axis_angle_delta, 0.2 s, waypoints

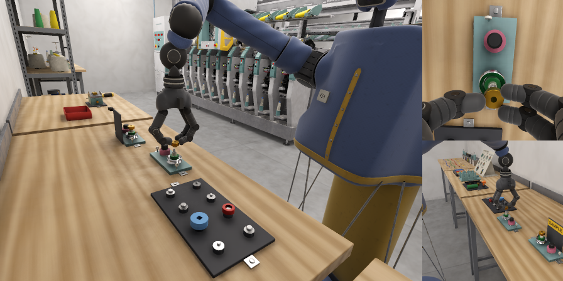R 695 -43 86, 0 0 -100, -94 -33 0, 16, tips 0 -20 159, 15 19 161, -15 18 161. Camera 770 657 365, -25 -90 -36, -97 25 5

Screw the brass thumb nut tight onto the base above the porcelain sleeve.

position: 0.0 0.0 -0.4; rotation: -0.81 -0.49 -0.32 0.2; gripper: 0.2; thumb: 0.0 1.1 -0.6; index: 0.0 -1.2 -0.6; middle: 0.0 -1.1 -0.6
